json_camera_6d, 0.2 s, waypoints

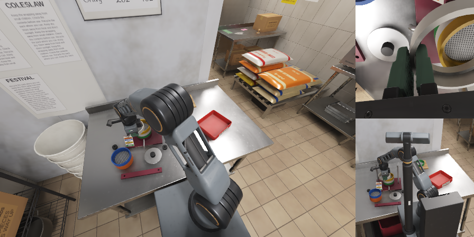R -234 80 718, 0 67 75, -27 -72 64, 8. Base. Head -18 48. Camera 747, 0 -66 -75
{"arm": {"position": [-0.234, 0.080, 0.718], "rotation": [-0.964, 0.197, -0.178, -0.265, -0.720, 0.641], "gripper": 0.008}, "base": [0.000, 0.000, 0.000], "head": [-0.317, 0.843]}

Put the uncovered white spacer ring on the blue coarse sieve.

{"arm": {"position": [-0.268, 0.154, 0.673], "rotation": [-0.886, 0.347, -0.308, -0.464, -0.663, 0.587], "gripper": 0.000}, "base": [0.001, 0.000, 0.000], "head": [-0.312, 0.844]}
